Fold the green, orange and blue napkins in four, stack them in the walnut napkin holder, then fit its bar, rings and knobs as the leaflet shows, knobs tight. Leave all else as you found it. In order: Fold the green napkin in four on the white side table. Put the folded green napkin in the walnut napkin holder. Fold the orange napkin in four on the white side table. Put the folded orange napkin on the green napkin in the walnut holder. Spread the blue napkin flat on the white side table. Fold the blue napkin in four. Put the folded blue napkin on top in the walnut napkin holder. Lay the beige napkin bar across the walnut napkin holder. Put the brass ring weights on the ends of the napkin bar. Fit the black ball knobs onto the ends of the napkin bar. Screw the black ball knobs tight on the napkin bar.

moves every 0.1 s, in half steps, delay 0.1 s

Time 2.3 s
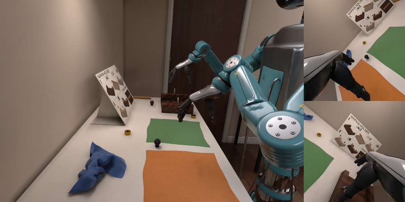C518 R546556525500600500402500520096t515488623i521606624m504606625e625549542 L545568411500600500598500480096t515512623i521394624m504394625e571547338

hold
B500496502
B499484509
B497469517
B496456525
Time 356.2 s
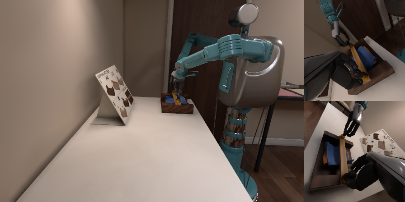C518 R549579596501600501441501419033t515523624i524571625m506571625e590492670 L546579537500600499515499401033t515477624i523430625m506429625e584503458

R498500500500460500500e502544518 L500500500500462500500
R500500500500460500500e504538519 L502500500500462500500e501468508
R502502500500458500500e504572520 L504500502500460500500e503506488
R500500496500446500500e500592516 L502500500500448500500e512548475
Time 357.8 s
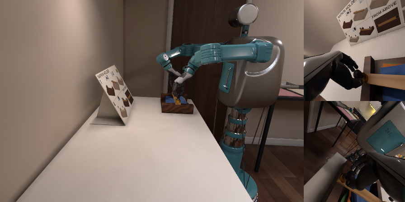C518 R548579596500600499600500493033t515523624i524571625m506571625e573514639 L547578537500600501576500565033t515477624i523430625m506429625e571513483

L500502500
hold
hold
hold
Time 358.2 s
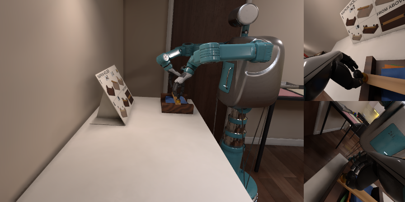C518 R548579596500600500600500497033t515523624i524571625m506571625e573514638 L547579537500600500573500569033t515477624i523430625m506429625e571512485

Rt500506500i500496500m500495500 L500500500500498500500t500494500i500506500m500505500
Rt500512500i500490500m500490500 Lt500488500i500511500m500511500
Ri500489500m500489500 Lt500496500i500502500m500501500
Rt500502499i500501500m500501500 Lt501487496i499505498m500504498
R500500500t501512496i499500499m500499498 Lt503475491i499509496m500507496
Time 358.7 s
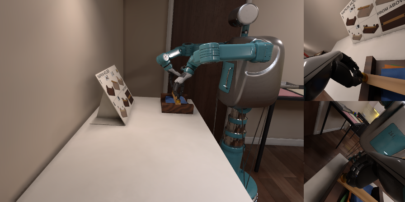C518 R548579596500600500600500497021t515527625i524564625m506564625e573514638 L547579537500600500572500569022t515473625i524436626m506436625e571512485

Rt503525490i498494496m499494495 Lt504468487i498514495m499513494
Rt504531487i498488495m499489494 Lt503471488m499511495
Rt504528488i498489496 Lt503469487i498515495m499513495
R502498500500510500500t504529488i498486496m500486495 L498500498500512500500
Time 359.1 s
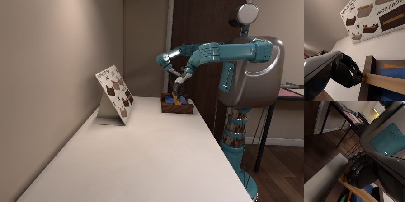C518 R548579596500600500600500497019t515531623i523565624m506565624e573514638 L547579537500600500572500569019t515470624i523436625m506436624e571513485

R502498500500532500500 L498500498500532500500
R502498500500560500500 L498500498500560500500e515478453
R500500500500586500500 L498500498500586500500
R500500500500600500500e527494589 L498500498500602500500e536470417
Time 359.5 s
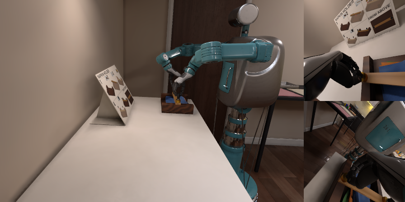C518 R548579596500600500597500474019t515531623i523565624m506564624e574514643 L547579537500600500586500550018t515470624i524437625m506437624e572510480

R500500500500606500500 L498500498500606500500
R500500500500606500500 L498500498500608500500e548476418
R500500500500606502500e548480587 L500500498502608500500
R500500500498598502500 L500500500502600500500
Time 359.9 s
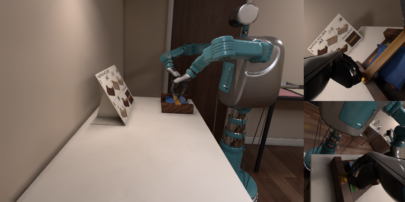C518 R548579596500600501553501415019t515531623i523565624m506564624e581513661 L547579537500600499597499477018t515470624i524437625m505437624e580505463

R500500500498584500500 L500500500502584500500
R498500500498574500500e525462531 L502502500500574498500e501442510
R498500500500564500500 L502500500500564498500
R498500500500552500500e508448505 L500500500500552500500
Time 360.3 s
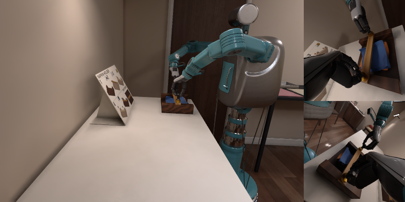C518 R548579597500600501485501401018t516530624i523565624m506564624e590504673 L547579537501600499559499419018t515469623i524436625m505436624e584493460

R498500500500542500500 L498500500500542500500e497494506
R498500500500538500500e501462494 L498500500500538500500
R498500498500538500500e500482496 L498500500500538500500t504472489m500512495e504560476
R500500498500540500500t502530488e503508506 L500500502500540500500t503473489i497514495m500511495e504566480
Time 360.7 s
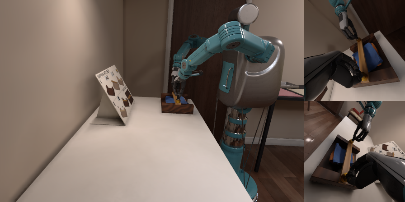C518 R548579597500600501458501409018t516530624i523564624m506563624e590497673 L547579537500600500535500406018t515470624i524436625m505436624e584494461

R500500498500552500500e510544519 L500500502500552500500t504470488i497516495m500513495e497572494
R498500498500566500500e510570521 L500500500500566500500
R498500500500576500500 L500500500500576500500
R496500502500590500500 L500500502500588500500t503470488i498516494m500513494
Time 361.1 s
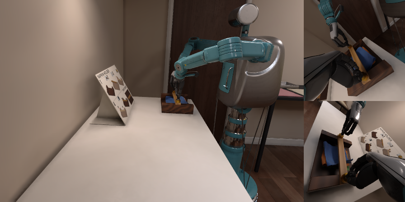C518 R549579596501600500423501436018t514530624i523564624m506564624e592507676 L547579537500600500491500400018t516470624i524436625m506437624e582510461

R496500500500602502500 L500500500500600500500
R496500500500606502500 L500500500500606500500e456516584
R496500502500608502500e448522418 L500500500500606500500
R496500502502608500500e449514411 L500500500498608500500
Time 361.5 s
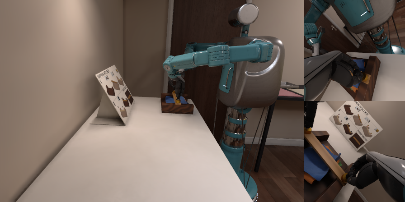C518 R548579596500600500400500493018t514530624i523564624m506564624e586513669 L547579537500600501434500425018t516470624i524437625m506437624e575514472

R498500500502604500500e457514409 L502500500498604502500e469492595
R500498500502586500500e467502424 L500500500498586502500
R500498502502564500500e477486444 L500500500498562502500
R500498502502536498500 L500498500498534502500
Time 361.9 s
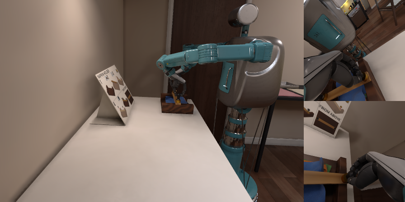C518 R548579596500600499421500561018t514530624i523564624m506564624e577515652 L547579537500600501401501487018t516470624i524437625m506437624e570514491

hold
hold
hold
L500500498498500500500
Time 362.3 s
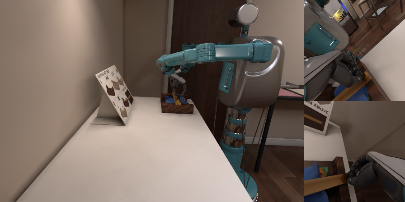C518 R548579596500600500431500572018t514530624i523564624m506564624e576514648 L547579537500600501400500502018t516470624i524437625m506437624e569513494

Rt502516495i499494498m500493497 Lt501484495i498508497m500506497
Rt499500500i500499500m500499500 Lt501500500i500500501m500501500
Rt500499500i500501500m500501500 Lt500501500i500499500m500499500
Rt500499500i500502500m500502500 Lt500501500i500499500m500499500
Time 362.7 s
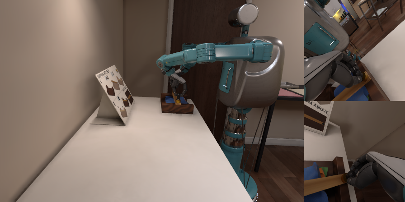C518 R548579596500600500431500572021t514528624i524564625m507564625e576514648 L547579537500600500400500502021t516471624i524435626m506436624e569513494

Rt500499500i500502500m500502500 Lt500501500i500498500m500498500
Rt500498500i500503500m500503500 Lt500502500i500497500m500497500
Rt500495499i500505500m500504500 L500500500t500506500i500495500m500494500
Rt501495500 Lt500505500m500494501
Rt501497500i500502500m500503500 Lt500503500m500497501
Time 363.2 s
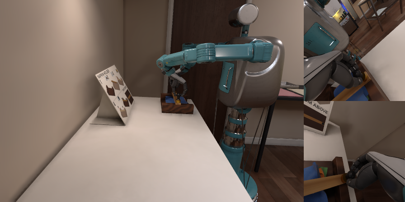C518 R548579596500600500431500572029t514524624i524569625m507568625e576514648 L547579537500600500400500502030t515476624i524431625m506431624e569513494

Ri500501501
R500500500500488500500m500501501 L500500500500488500500
R500500500500468500500e506486521 L500500500500468500500
R500500500500442500500 L500500500500442500500
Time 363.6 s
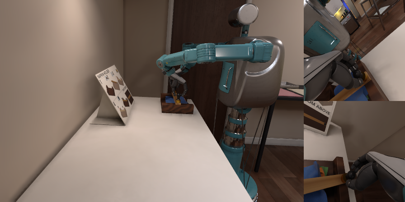C518 R548579596500600500426500568033t514522624i524571626m507571625e576514648 L547579537500600500400500496033t515477624i524430625m506429625e569513494

R500502500500414500500e526474565 L500500500500416500500e519496430
R500500500500398500500 L500500500500400500500
R502500500498394500500e546474585 L500498498500394500500e535490405
R502500500498394498500 L500500498502392500500
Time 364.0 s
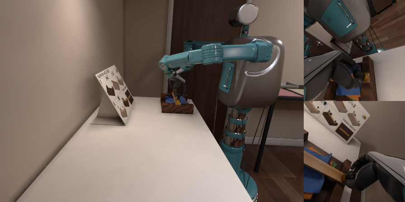C518 R548579596500600501400500501033t514522624i524571626m507571626e583507665 L547579537500600499428499430033t515477624i524430625m506429625e574513475

R500500502500394500500 L500500500502392502500e545480412
R500500502498402500500 L500500500502402500500
R500500500498418498500e518460518 L500498500502418500500
R500500500498430498500e501440490 L500498500500430500500
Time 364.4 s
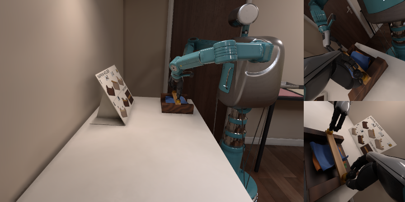C518 R548579596500600501420501441033t514522624i524571626m507571626e590504674 L547579537500600499485499401033t515477624i524430625m506429625e581509462

R500498500498438498500 L500500500500438500500
R496498502498448500500e492458477 L500500500502446500500e507476495
R494500501500456502500e496504500 L502500500502454500500e504454502
R496500500500458500500 L500500498500458500500e501454508
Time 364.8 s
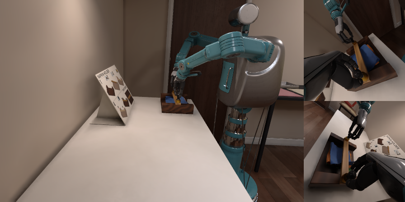C518 R548579596500600501455500411033t514522624i524571626m507571626e589494671 L547579537500600500532500405033t515477624i524430625m506429625e584499458

R502498500500456500500e504562520 L502496500500458500500e506482501
R504500498500452500500e502574516 L504502500500454498500e507516489
R500500500500444500500e496572502 L500502498500444500500
R500500500500436500500 L496500500500436502500
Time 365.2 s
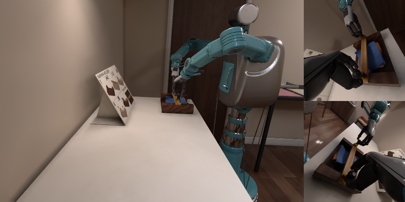C518 R548579596500600501489501401033t515522624i524571626m507571626e590507673 L547579537501600499562499422033t515477624i524430625m506429625e585499457

R502502500500430500500 L496498502500430502500
R500500500500416500500 L498498502500416500500
R498500500500402500500e455520427 L498500500500400500500e463530545
R498500498500394500500 L498500500500394502500
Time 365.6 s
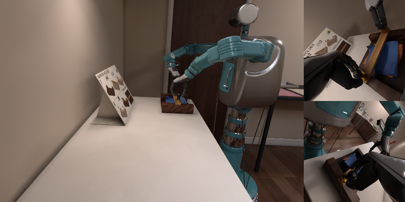C518 R548579596500600500548500412033t515522624i524571626m507571626e583514663 L547579537501600500596499472033t515477624i524430625m506429625e582507461

R500502498500392500500e455506405 L500500502500394502500e452522582
R500502500502394500500 L500500500500392500500
R500500502504398500500e469488407 L500500500498398500500
R498500500504416500500 L502502500498418500500e473512574
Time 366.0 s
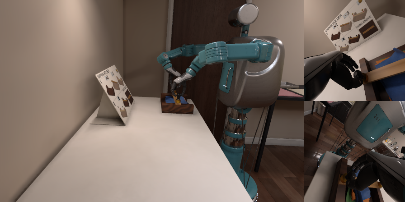C518 R548579596500600499592499462033t515522624i524571626m507571626e576515649 L546578537500600501592500539033t515477624i524430625m506429625e575511473

R498498500502442502500 L504502500498442500500e480490556
R500500502502470502500 L502500500498468498500
hold
hold
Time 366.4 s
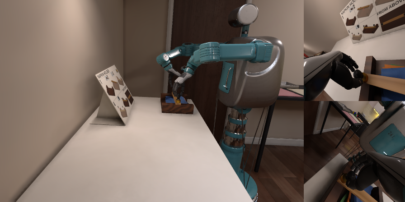C518 R548579596500600500600500498033t515522624i524571626m507571626e573514638 L547579537500600500572500569033t515477624i524430625m506429625e571512485

L500502500
hold
hold
Rt501503501i500496500m500496500 Lt500496500i500504500m501504500
Rt501508501i500490500m500490500 Lt500491500i500509500m501509500
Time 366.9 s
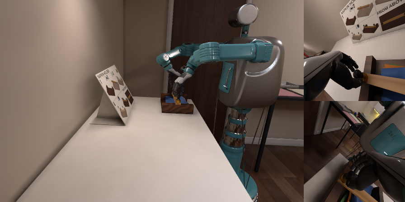C518 R548579596500600500600500497033t515522624i524571626m507571626e573514638 L547579537500600500572500569033t515477624i524430625m506429625e571512485

Rt501509500i500491500m500492500 Lt500496500i500502500m500502500
Rt501510498i500494499m500495498 Lt501486496i499506498m499506497
Rt502521493i499492497m499492496 Lt502475491i498510496m499509495
Rt503532487i498487494m499486493 Lt503468487i498514495m499514494
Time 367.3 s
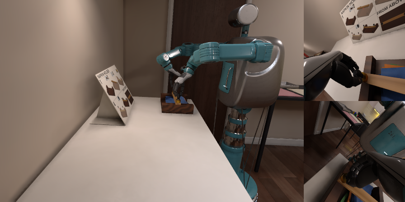C518 R548579596500600500600500497022t515527625i524563626m507564626e573514638 L547579537501600500572500569023t515473624i524435625m506434625e571512485

R500500500500504500500t503532486i498486494m499486493 L498498498500504502500m500512495
R502500498500522500500t504533486i497484494m499484493 L498498498500524502500i498515495m500512495
R502500498500548500500 L496498498500548500500t504470487
R502500500500576500500t504532487e516498560 L496500498500576500500e520474442
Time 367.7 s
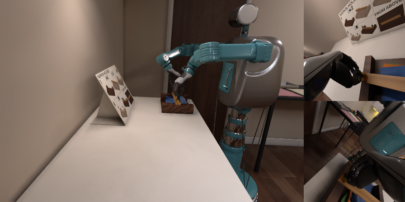C518 R548579596499600500600501491018t515530624i524563625m506563625e573514639 L547579537500600500577500564018t515470623i524436624m506437624e571512484

R500500500500596500500 L498500500500596500500
R500500500498604500500e533494592 L498500500500606500500e540472416
R500500500498606500500 L498500500502608500500
R500500500500606500500 L500500500502608500500e547474428
